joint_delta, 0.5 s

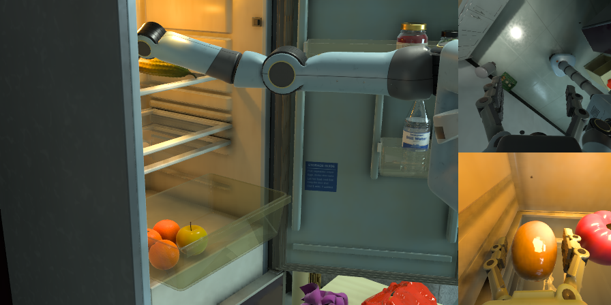R joints 82 21 23 -22 -41 -154, 804 -603 466, 74 -56 -37, -61 -79 0, 94. L joints -4 137 66 135 -103 -17, 354 586 619, 0 0 -100, 0 -100 0, 104. Torso joints 706. Camera 595 880 700, -10 -95 -30, -99 10 0

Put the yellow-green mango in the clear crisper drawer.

R504499494497502502471
